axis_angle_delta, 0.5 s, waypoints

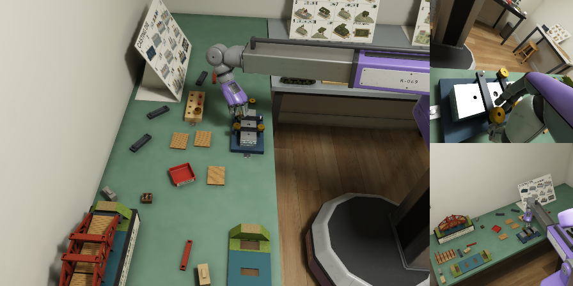R 725 -141 80, 1 0 -100, -68 73 0, 30, tips 14 25 121, 24 70 123, 6 70 123, -8 31 78, -18 32 70. Base. Camera 758 807 975, 3 -66 -75, -100 -7 2

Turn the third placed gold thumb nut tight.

position: 0.0 0.0 0.0; rotation: -0.07 0.16 -0.98 5.0; gripper: 2.1; thumb: 0.1 0.3 0.1; index: 0.0 -0.6 0.0; middle: 0.0 -0.7 0.0; ring: 0.0 0.0 0.0; little: 0.0 0.1 0.0
base: 0.0 0.0 0.0
